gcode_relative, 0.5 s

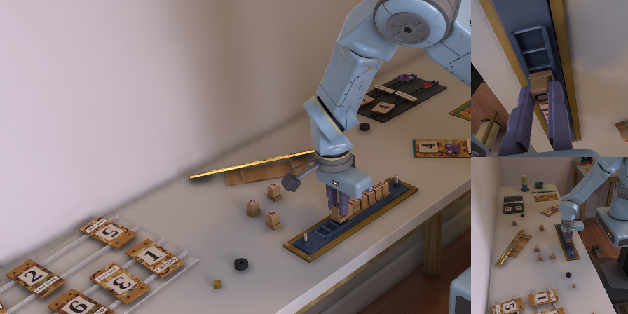R 453 188 51, 0 -1 -100, 100 -1 0, 16. Camera -297 951 788, 70 -51 -50, -63 -77 -11

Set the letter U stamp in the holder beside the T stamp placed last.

G91 G1 X0.1 Y0.0 Z-10.6 A0.0 B0.0 C0.0 S0.0
